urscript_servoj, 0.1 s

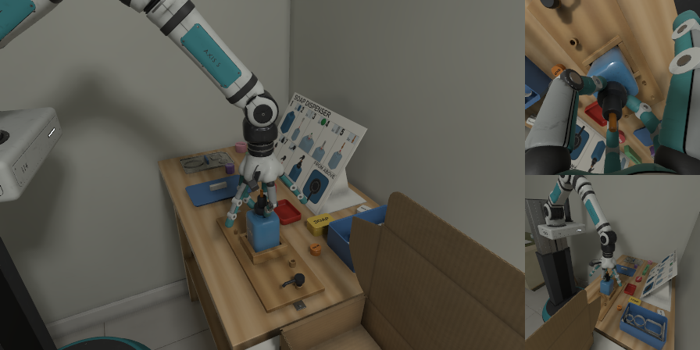R joints 3 48 93 0 39 -106, 633 -33 150, 0 0 -100, -22 98 0, 36, tips 0 -26 146, 100 -33 139, 16 21 146, -15 21 146, -100 -32 139. Torso joints 815. Camera 473 -716 633, 20 85 -49, 97 -24 -2
servoj([0.0600, 0.8291, 1.6288, 0.0019, 0.6822, -1.8535])
rq_move(197)
set_thumb([0.000, -0.026, 0.146])
set_index([0.100, -0.033, 0.139])
set_middle([0.016, 0.021, 0.146])
set_ring([-0.015, 0.021, 0.146])
set_little([-0.100, -0.032, 0.139])
set_torso([0.815])

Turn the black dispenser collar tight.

servoj([0.0598, 0.8292, 1.6288, 0.0012, 0.6831, -1.3829])
rq_move(221)
set_thumb([0.000, -0.018, 0.143])
set_index([0.094, -0.031, 0.143])
set_middle([0.011, 0.015, 0.144])
set_ring([-0.011, 0.014, 0.143])
set_little([-0.096, -0.031, 0.142])
